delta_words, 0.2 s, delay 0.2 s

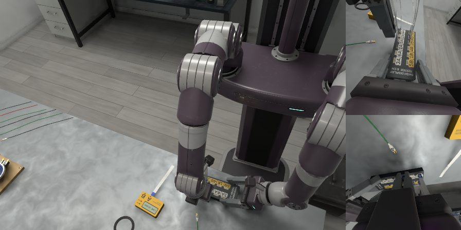R 3 835 361, 11 96 25, -92 -1 40, 10. L 100 857 374, -76 56 34, 40 0 91, 70. Base. Camera 1685, -8 76 65, 99 10 0

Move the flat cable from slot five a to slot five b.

R left 5 up 2 near 41 tipaway 0 close 10 L right 1 down 8 away 2 tipright 1 close 10 B500500500
